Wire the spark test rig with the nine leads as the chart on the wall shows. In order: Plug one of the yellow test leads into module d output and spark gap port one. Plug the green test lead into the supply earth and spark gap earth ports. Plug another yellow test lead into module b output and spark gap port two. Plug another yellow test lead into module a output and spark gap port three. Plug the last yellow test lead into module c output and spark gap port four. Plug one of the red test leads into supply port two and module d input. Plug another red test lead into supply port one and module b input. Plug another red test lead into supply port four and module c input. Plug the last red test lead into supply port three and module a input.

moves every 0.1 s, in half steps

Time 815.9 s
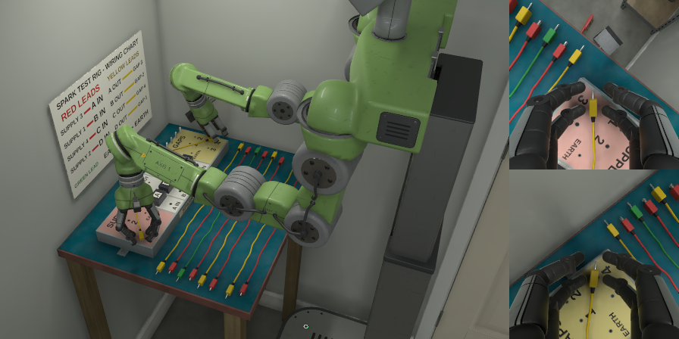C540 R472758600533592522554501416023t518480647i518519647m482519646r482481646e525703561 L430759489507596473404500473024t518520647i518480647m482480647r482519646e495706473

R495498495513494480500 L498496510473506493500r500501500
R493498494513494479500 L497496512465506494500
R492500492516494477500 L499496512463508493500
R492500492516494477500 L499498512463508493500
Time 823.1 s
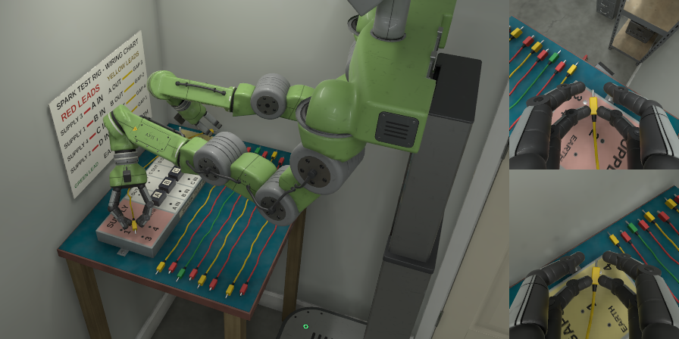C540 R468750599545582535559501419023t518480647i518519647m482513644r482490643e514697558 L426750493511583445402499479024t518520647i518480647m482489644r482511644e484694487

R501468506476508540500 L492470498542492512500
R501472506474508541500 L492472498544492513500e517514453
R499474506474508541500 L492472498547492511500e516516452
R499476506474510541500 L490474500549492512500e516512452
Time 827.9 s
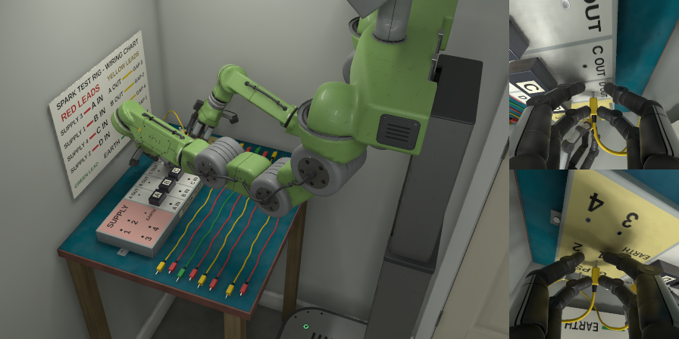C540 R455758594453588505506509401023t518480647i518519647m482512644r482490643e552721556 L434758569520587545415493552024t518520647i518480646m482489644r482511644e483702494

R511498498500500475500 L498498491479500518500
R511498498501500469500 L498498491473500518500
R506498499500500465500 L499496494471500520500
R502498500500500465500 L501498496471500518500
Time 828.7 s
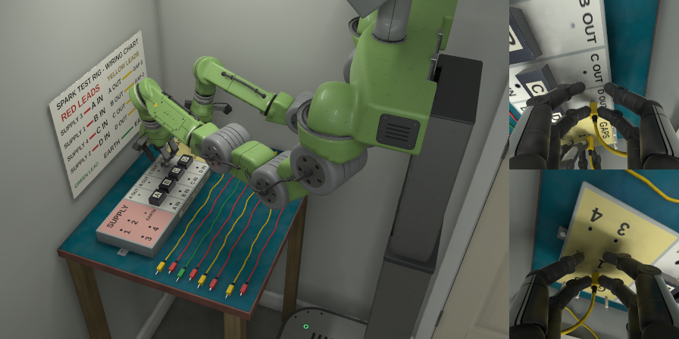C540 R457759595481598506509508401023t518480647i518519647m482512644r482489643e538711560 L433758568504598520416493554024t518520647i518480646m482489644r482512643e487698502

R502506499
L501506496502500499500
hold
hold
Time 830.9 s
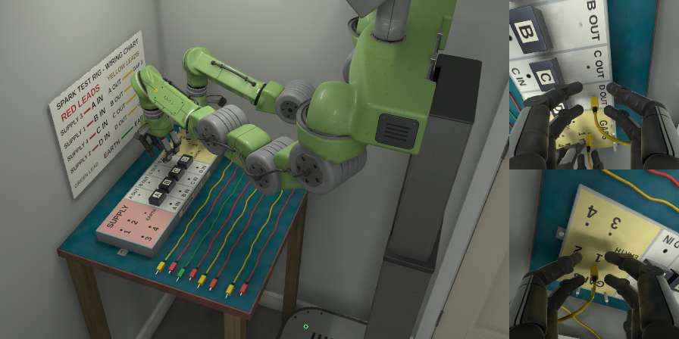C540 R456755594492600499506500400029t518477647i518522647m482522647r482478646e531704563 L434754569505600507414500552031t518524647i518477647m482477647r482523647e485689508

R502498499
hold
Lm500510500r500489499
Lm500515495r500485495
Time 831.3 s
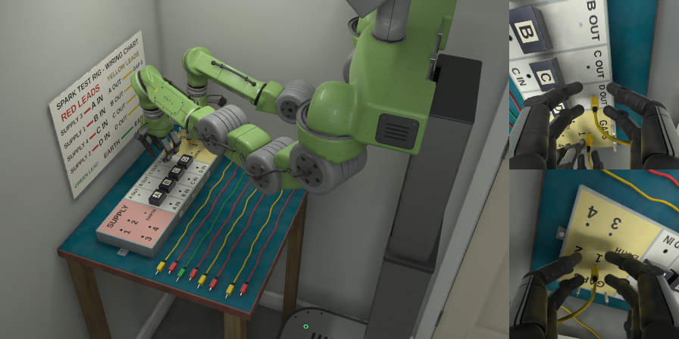C540 R456755594492600499506500400029t518477647i518522647m482522647r482478646e531704563 L434754569505600508414500552031t518524647i518477647m482481647r482519646e485689508

Lm500515495r500485495
Lm500515494r500485494
Lm500514493r500486493
Lm500514493r500486493
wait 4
Rm500489499r500511499
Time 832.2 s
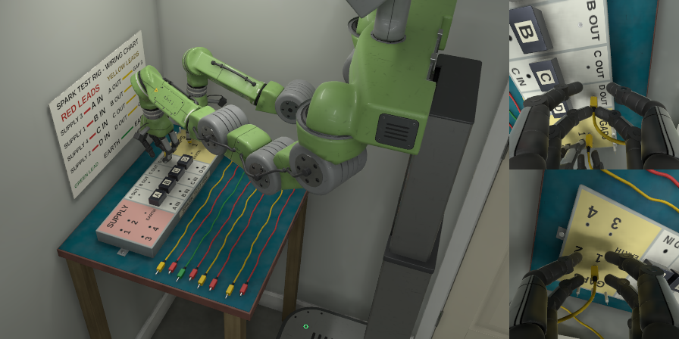C540 R456755594492600499506500400029t518477647i518522647m482522647r482478646e531704563 L434754569505600507414500552031t518523647i518477647m482491643r482509643e485689508

Rm500485495r500515495
Rm500485495r500515495
Rm500485494r500515494
Rm500486493r500514493
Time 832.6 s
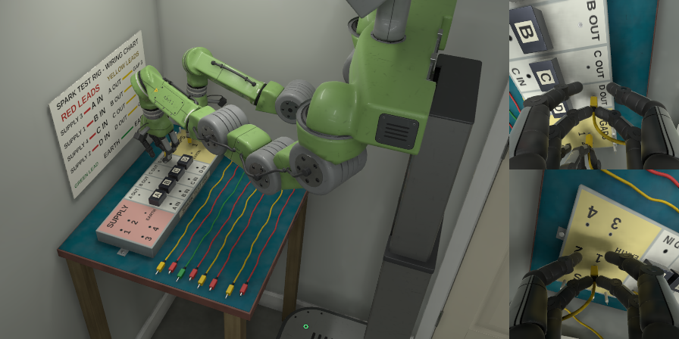C540 R456755594492600499506500400029t518477647i518522647m482509643r482491643e531704563 L434754569505600507414500552031t518523647i518477647m482491643r482509643e485689508

Rm500486493r500514493
hold
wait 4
R501496496
hold
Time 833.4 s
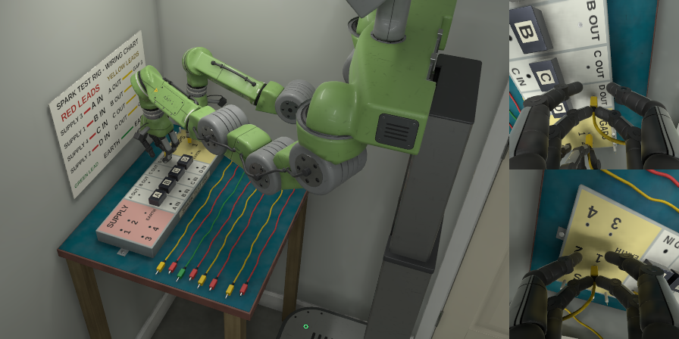C540 R456755594492600499506500400028t518477647i518522647m482509643r482491643e531704563 L434754569505600507414500552031t518523647i518477647m482491643r482509643e485689508

hold
hold
R503500497 L505500495
R503504497 L507504496
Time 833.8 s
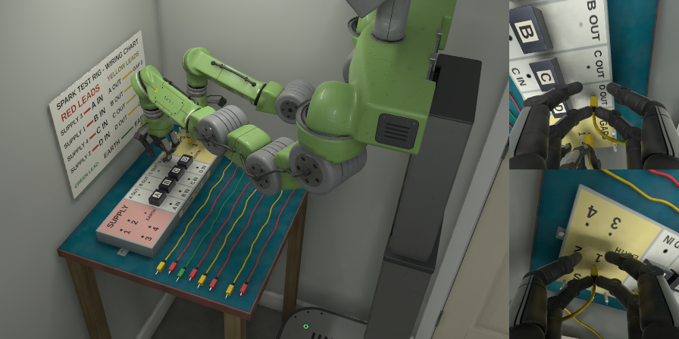C540 R456755594492600499506500400028t518477647i518522647m482509643r482491643e531704563 L434754569505600508414500552031t518523647i518477647m482491643r482509642e485689508

R505510497 L506510493
R507516498 L504516493
R507522498 L504522493
R505526497 L504526493
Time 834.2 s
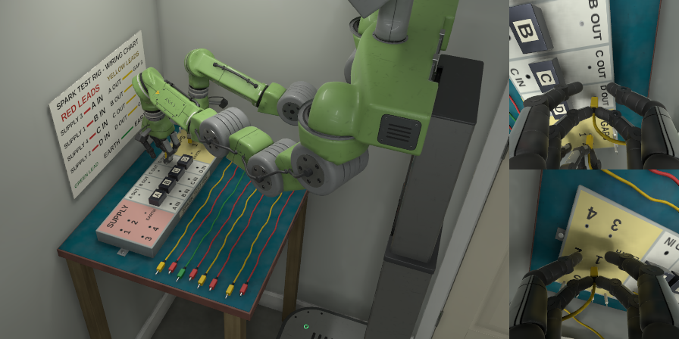C540 R457756594490600500506500400028t518477647i518522647m482509642r482491642e532705563 L435755568504600509414499552031t518523647i518477647m482492642r482509642e485690507

R506532499 L504532491
R506536501 L505536489
R502530499 L506534493
R499528494 L504528499
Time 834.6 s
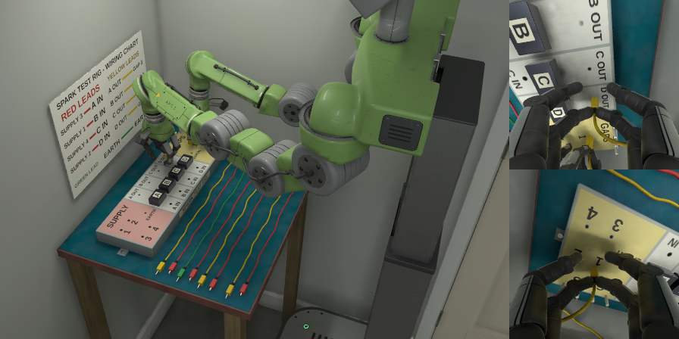C540 R457757594489599500506501400028t518477647i518522647m482509641r482491641e532706563 L435757568504599510414498551031t518523647i518477647m482492641r482510641e485691507

R504526493 L501526496
R508524494 L498524491
R505514497 L499512494
R500502500 L503502495
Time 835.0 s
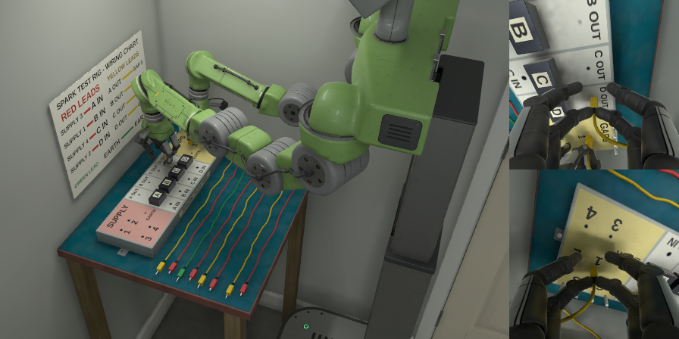C540 R456757594490599500506500400028t518477647i518522647m482509642r482491641e532706563 L434757569505599509414499552031t518523647i518477647m482491642r482509642e484690508

R498494500 L503494497
R500488498 L503488497
L505488497
R501494496m500486493 L505492497
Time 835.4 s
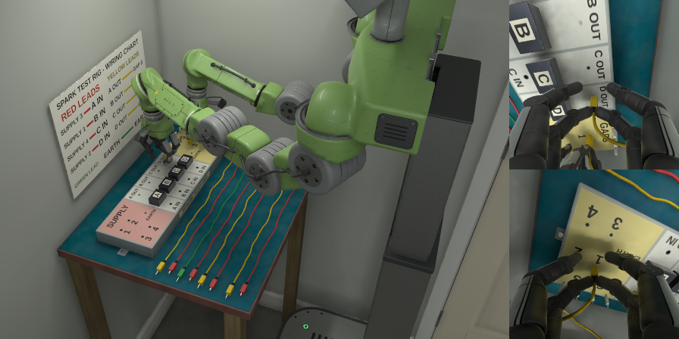C540 R456756594492600499506500400028t518477647i518522647m482509643r482491642e532705563 L434756569505600507414501552031t518523647i518477647m482491643r482509642e485690508

R503500497 L503500495
R505508495 L504506493
L504508493
hold
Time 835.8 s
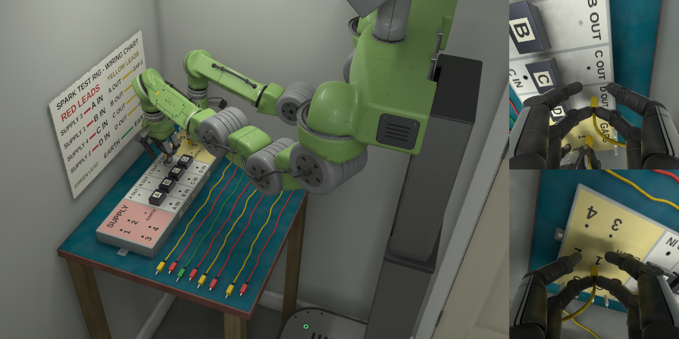C540 R456756594491600500506500400028t518477647i518522647m482509642r482491642e532705563 L434756569504600508414500551031t518523647i518477647m482492642r482509642e485690508

hold
R501506496t500503500i500497500m500508504r500492504 L503508497t500497500i500503500m500492504r500508504
Rt500503499i500496499m500505503r500495503 L501508496t500495500i500505500
R501506496t500510497i500485495m500494499r500506499 Lt500495500
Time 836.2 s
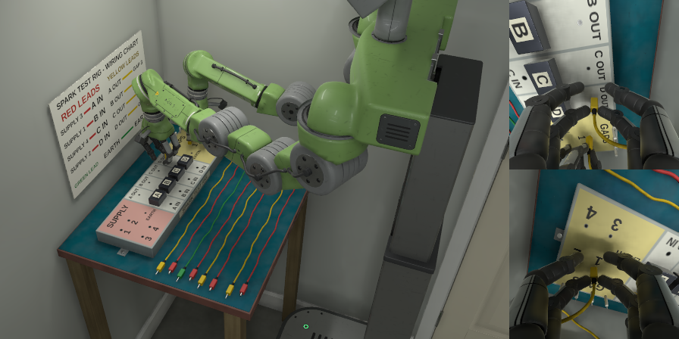C540 R456757594492600499506500400023t518480646i518519646m482513645r482487645e532706563 L434758569505600508414500552024t518520647i518480647m482486645r482515646e485690508

R500500498t500510497i500486495m500490497r500510497 L501502496t500498499i500503499m500500501r500500501
Rm500489496r500512496 L502494499t500494498i500510497m500511497r500489497
R501492496t500497502i500507503m500506502r500494502 L505492497t500499500i500501500m500498500r500501500
R501488496m500508502r500493502 L503488495m500495501r500504501
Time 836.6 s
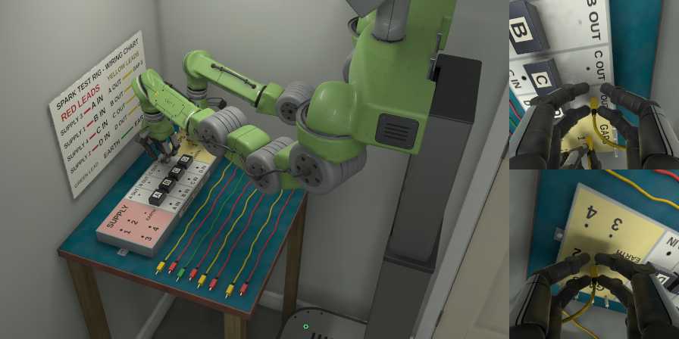C540 R456756594492600499506500400009t518486645i518511644m482513645r482487646e532705563 L434757569505600508414500552015t518516646i518485645m482487646r482514646e485690508

R501484496i500509504m500509502r500492502 L503482495m500494501r500506501
R503482497m500504501r500496501 L503478495r500503501
R505480497500498498500r500499500 L505474495m500499500
R507470496503496497500m500499500r500501500 L508460494
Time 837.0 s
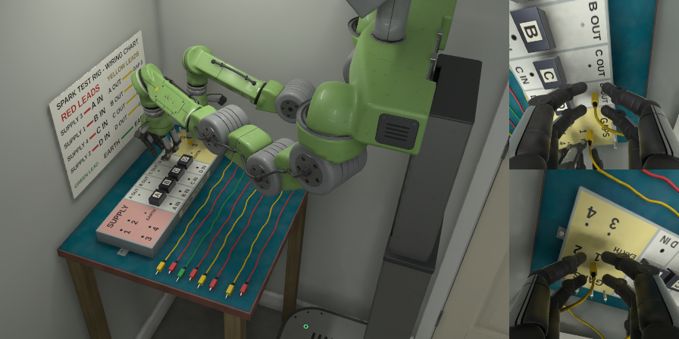C540 R457753594493600500507500400018t518483646i518517646m482519647r482481647e531703563 L435752569505600508414500552019t518517646i518483646m482482647r482518647e485688508

R509460496503494497500 L510444492500500502500e505488497
R515456495506492493500m500499500 L521436482497500503500
R522460495507488489500 L536440472495500503500
R530472497510482486500 L551454457491498502500
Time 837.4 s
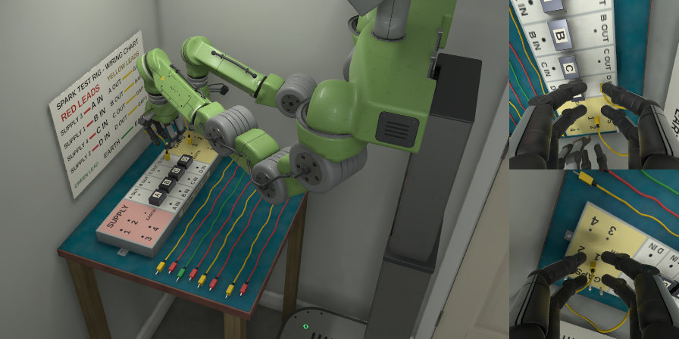C540 R460744594498600504514504401018t518483646i518517646m482518647r482482647e531699562 L440739565502600506414499551019t518517646i518483646m482482646r482518647e489687505

R535482498512478484500 L561466445487498503500
R541496500513476480500 L561482432484498506500
R543500500513476479500 L555492423482498508500
R546502499515474479500 L541500415480496507500
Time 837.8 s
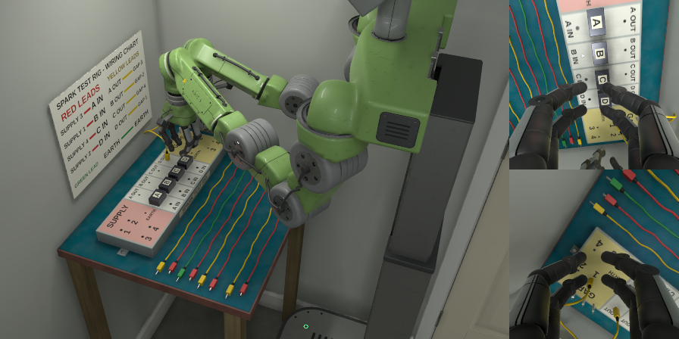C540 R469743595510598514533510406018t518483646i518517646m482518647r482482647e533698560 L452736550496600495413499550019t518517646i518483646m482482646r482518647e501690496

R544504498515474479500 L524506409478496507500
R543504500515476479500 L508514405476496507500
R544504498513474479500e506506491 L497518401475496508500e519522463
R544504498513474479500e508500492 L493518400475494510500e519530463
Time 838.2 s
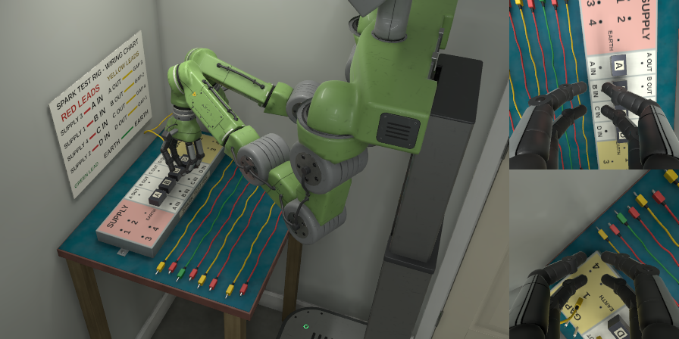C540 R478744595520594527552513415018t518483646i518517646m482518647r482482647e537701556 L453738530490597480412501547019t518517646i518483646m482482646r482518647e508694487

R544504498515474479500e509498490 L494518398475496510500e519530461
R544502498515474481500 L494518398475496510500e519528461
R546504497515474481500e515520489 L494520398475496510500e519530461
R546508497515474479500 L495520400475494510500
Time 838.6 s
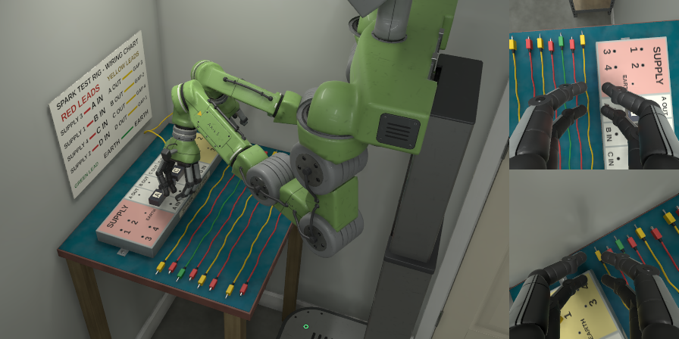C540 R488745596527587542569513429018t518483646i518517646m482518647r482482647e544703552 L452742509484592463410501544019t518517646i518483646m482482646r482518647e513701478

R544512496515474481500e519518490 L495520402477494511500e521546466
R547522493515474479500 L499524401475496510500
R550524489515474479500 L506528405475496510500
R553532486515476479500 L518536410474494512500
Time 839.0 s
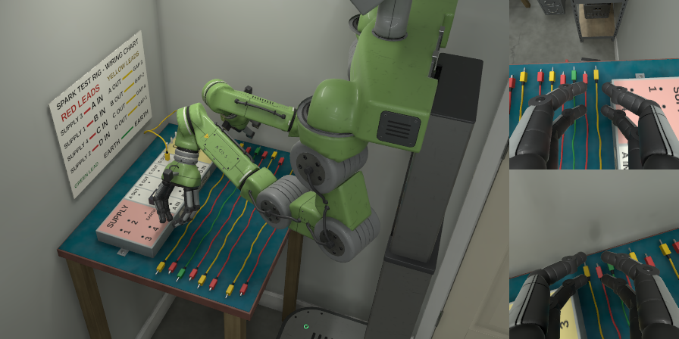C540 R496748595529578555581510443018t518483646i518517646m482518647r482482647e553710548 L452746491479584450409502541019t518517646i518483646m482482646r482518647e519710470

R553538486515476481500 L530540417472494512500
R551542485513476480500 L540546427472496512500
R547540484510478482500 L544552436474496512500e545534457
R538534487510484486500 L541548448479496511500e537516464
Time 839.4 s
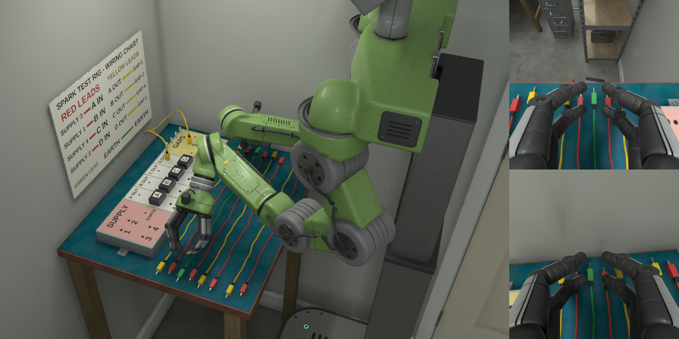C540 R508757592528567568592502460018t518483646i518517646m482518647r482482647e566716545 L460756473474570434407501537019t518517646i518483646m482482646r482518647e529720461

R529528490509488490500 L532538460484496508500
R518520494504492493500 L522526476489498504500
R511512496 L513518487494498501500
R505506497 L507508496
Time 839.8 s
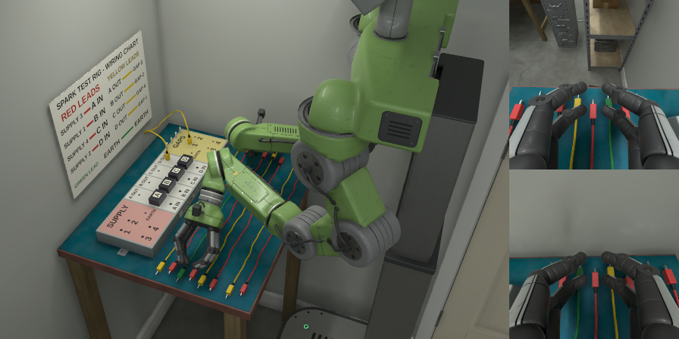C540 R511761592528564572593499464018t518483646i518517646m482518647r482482647e571718545 L464761469473564428407501536019t518517646i518483646m482482646r482518647e533721457

R502502499500500500500
hold
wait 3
L501500502
R502500500
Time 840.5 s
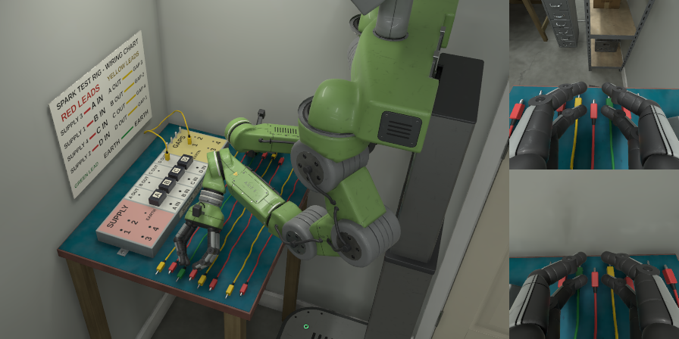C540 R511761592528564572593499464018t518483646i518517646m482518647r482482647e571718545 L465761469473564428407501536019t518517646i518483646m482482646r482518647e533721457

hold
hold
hold
R505512495502500500500 L504510499500500502500
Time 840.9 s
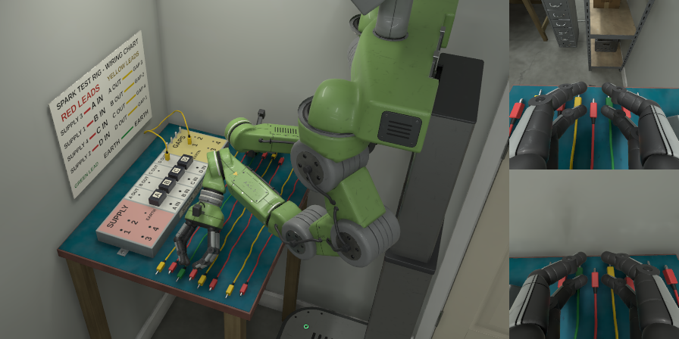C540 R511761592528564572593500464018t518483646i518517646m482518647r482482647e571718545 L465762469473564428407501536019t518517646i518483646m482482646r482518647e533721457

R508524494e506520499 L508522500501500502500e505494497
R505522495e504520499 L508522500
R503514497e502510500 L504514499
R507508496e506502499 L507508498
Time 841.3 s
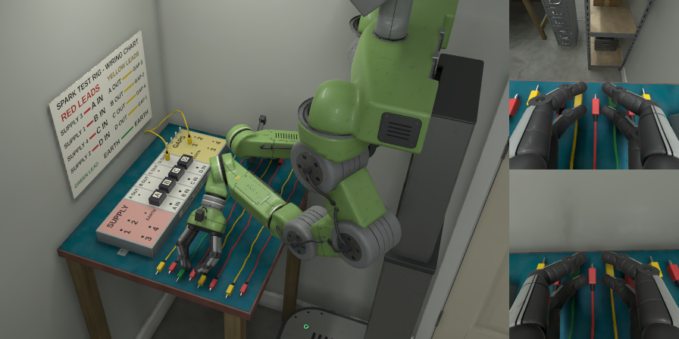C540 R512766591528564572593500465018t518483646i518517646m482518647r482482647e572721545 L466766469473564429407500536019t518517646i518483646m482482646r482518647e534721457

R514506495e513500499 L514504495
R523506489e521500499 L525504492
R532508485 L532506487
R539508485m500503501 L536506486
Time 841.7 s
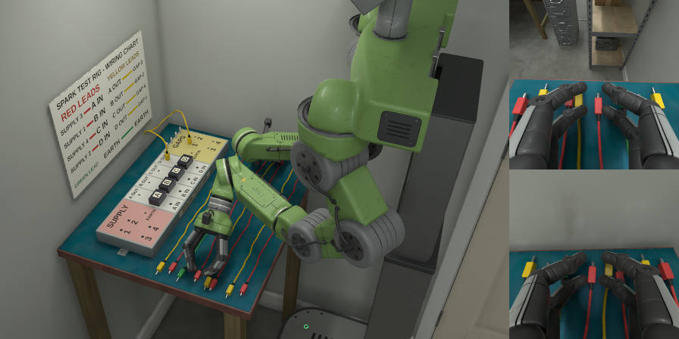C540 R517767589527564572594500465018t518483646i518517646m482513645r482482647e576721545 L470767468472565429407499536019t518517646i518483646m482484646r482519647e536720454

R536504486m500505501 L536504486m500499501r500498499
R525492492m500507502 L525492490
R511480498m500507502e510506500 L508478494m500496502e503498495
R495476513 L487478493
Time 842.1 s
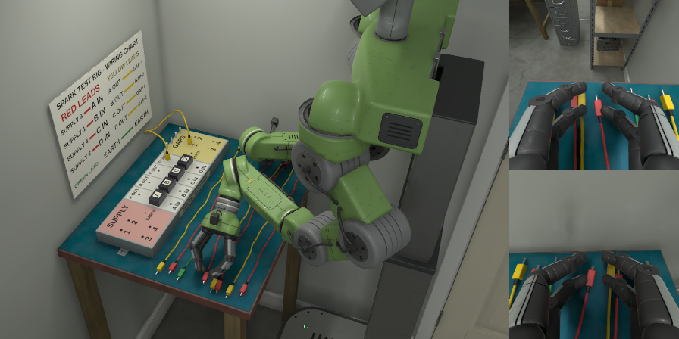C540 R521765588527564572594500465018t518483646i518517646m482519647r482482647e580720545 L474764466472565429407499536019t518517646i518483646m482483647r482517646e539719451

R489484522m500499500 L473484492m500499500
R490490518 L481492493
hold
L500500500
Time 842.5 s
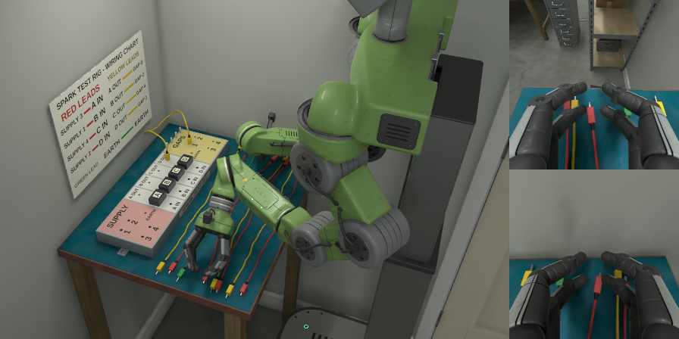C540 R519763591528564572593500464018t518483646i518517646m482518647r482482647e578721545 L471763465473565429407500536019t518517646i518483646m482482647r482517646e538720452

hold
hold
R489500504 L491498504
R473500510 L475498510
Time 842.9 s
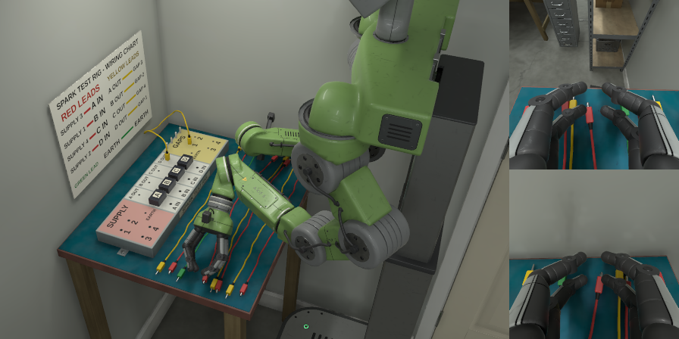C540 R517763591528564572593500464018t518483646i518517646m482518647r482482647e578722545 L469763466473565429407500536019t518517646i518483646m482482647r482517646e538720452

R455500518 L455500518
R443500521 L443500521
R450500519 L450500521500500500500
R466500512 L466500514
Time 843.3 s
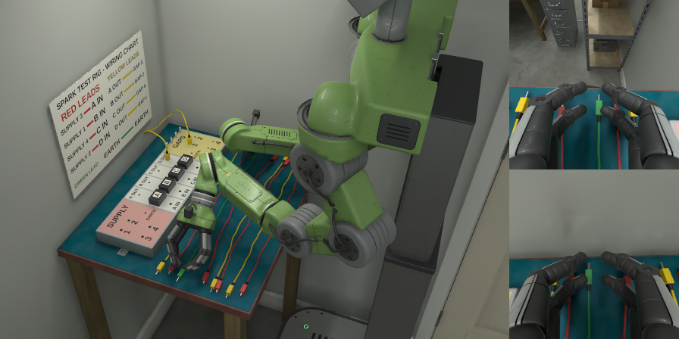C540 R507763595528564572593499464018t518483646i518517646m482518647r482482647e567723545 L459763469473564428406500535019t518517646i518483646m482482647r482517646e531722460

R485500505 L484498506
hold
hold
R502498499500500502500
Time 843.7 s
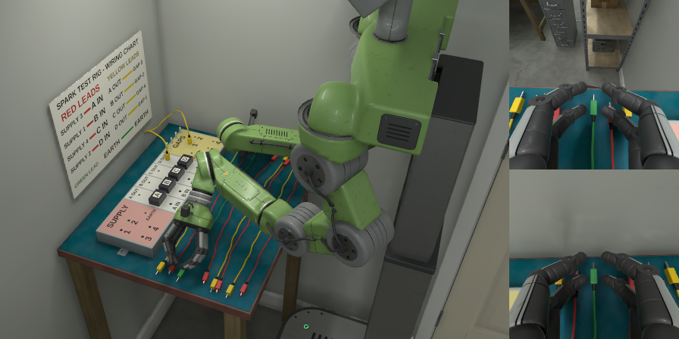C540 R505763595528564572593500464018t518483646i518517646m482518647r482482647e565723545 L457763470473564428406500535019t518517646i518483646m482482647r482517646e529722461

L502502500
R504506501 L504508499
R506510501498500501500 L507512496
R506512499 L505512495
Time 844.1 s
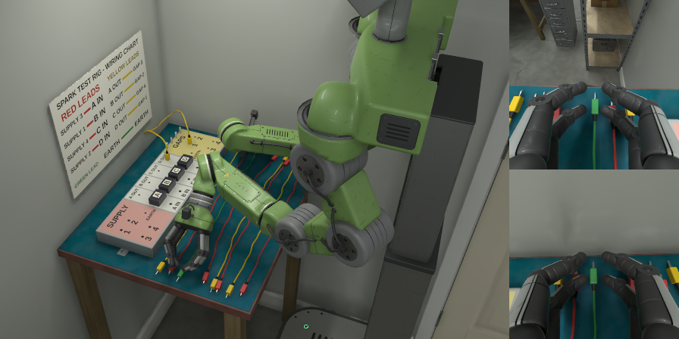C540 R506765596527565571593500464018t518483646i518517646m482518647r482482647e566724545 L458765470473564429406500535019t518517646i518483646m482482647r482517646e530723460

R506510499 L505510497
R509508496 L507508498
R512506495 L513506497
R516506492 L518506494
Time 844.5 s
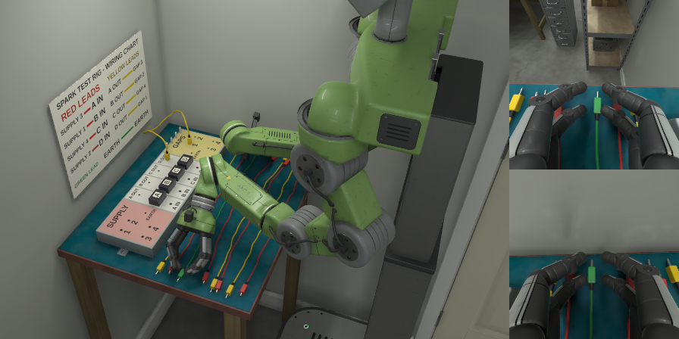C540 R507767595527565571593500464018t518483646i518517646m482518647r482482647e567724545 L460767469473564428406500535019t518517646i518483646m482482647r482517646e530724460

R521508491 L520508493
R514506495 L512506495
R502504500 L500506498
R497504503
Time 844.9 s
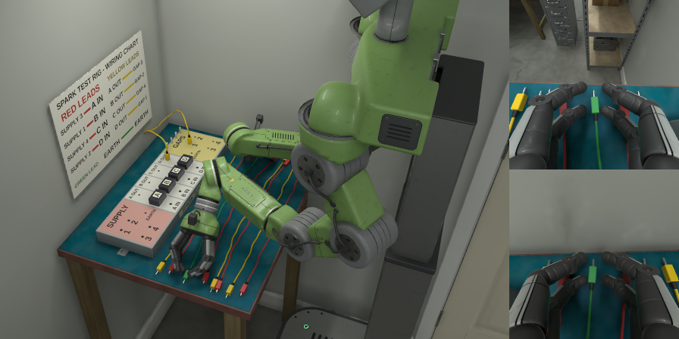C540 R509768594527565571593500464018t518483646i518517646m482517647r482483647e569724545 L461768469473564429406500535019t518517646i518483646m482482647r482517646e532724458

hold
Rr500499500
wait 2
R500500500 L500500500
R500498500 L498502501
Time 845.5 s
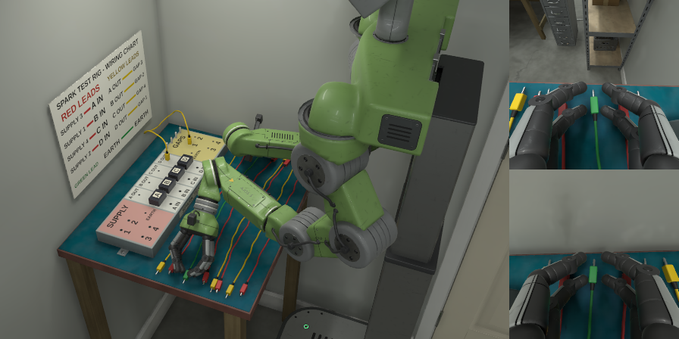C540 R509768594527565571593500464018t518483646i518517646m482518647r482483646e569724545 L461768469473565429406500535019t518517646i518483646m482482647r482517646e532724459

hold
R502498500m500499500 Lm500501500
Lm500502500
Lr500500501
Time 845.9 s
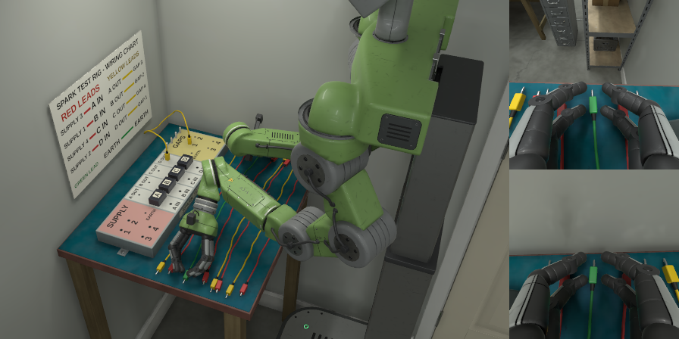C540 R509768595527565571593500464018t518483646i518517646m482517647r482483646e569724545 L461768469473564428406500535019t518517646i518483646m482481647r482517646e531724459

hold
L502500499m500503499
L502498499
L500498498
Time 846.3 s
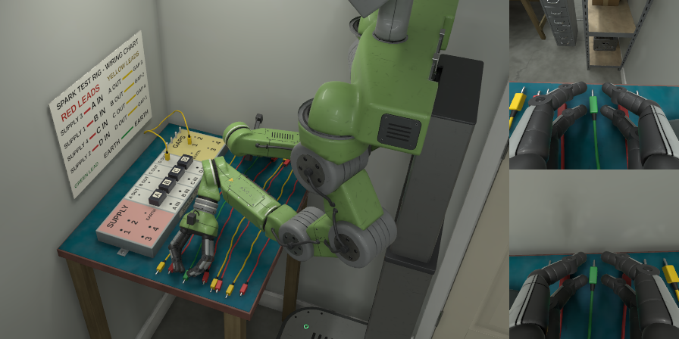C540 R509768595527565571593500464018t518483646i518517646m482517647r482483646e569724545 L461768469473565429406500535019t518517646i518483646m482483646r482517647e532724459

Lm500500501r500500499
hold
hold
Lm500515494r500485494
hold
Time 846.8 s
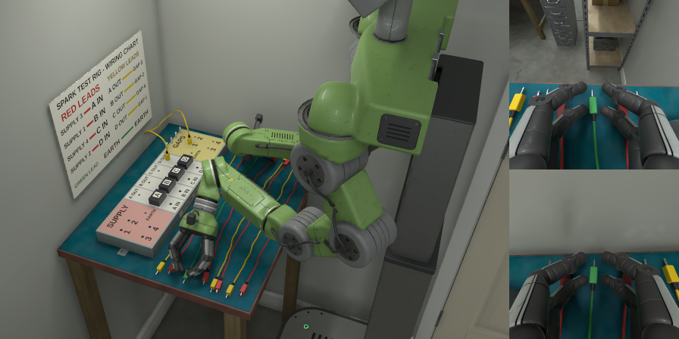C540 R509767595527565571593500464018t518483646i518517646m482517647r482483646e569724545 L461768469473564428406500535019t518517646i518483646m482485646r482515645e531724459

Lm500515493r500485493
Lm500515493r500485493
hold
Lr500486494
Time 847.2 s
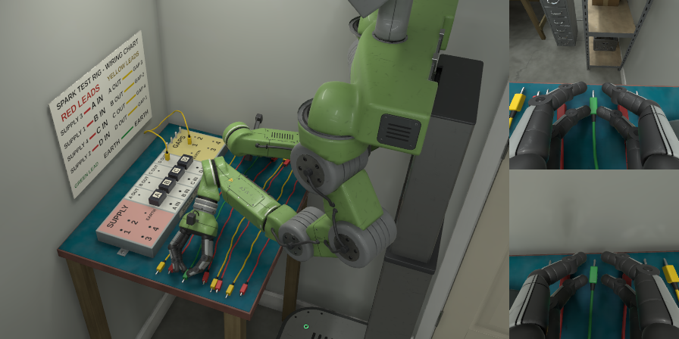C540 R509768595527565571593500464018t518483646i518517646m482517647r482483646e569724545 L461768469473564428406500535019t518517646i518483646m482488645r482511644e532724459

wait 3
Rm500485494r500515494
hold
Rm500485494r500515494
Rm500485493r500515493
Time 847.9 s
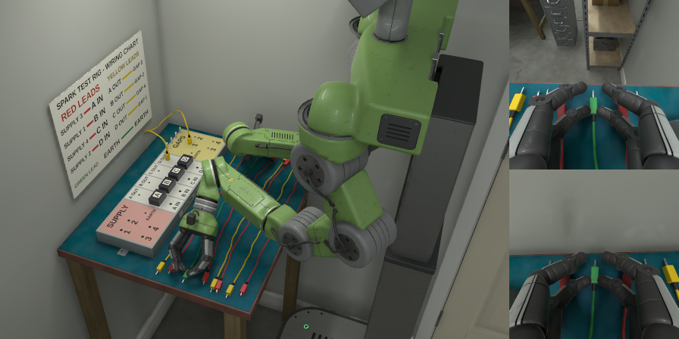C540 R509768595527565571593500464018t518483646i518517646m482512645r482488644e569724545 L461768469473564428406500535019t518517646i518483646m482488645r482511644e532724459

hold
hold
hold
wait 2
R500494500 L500492500
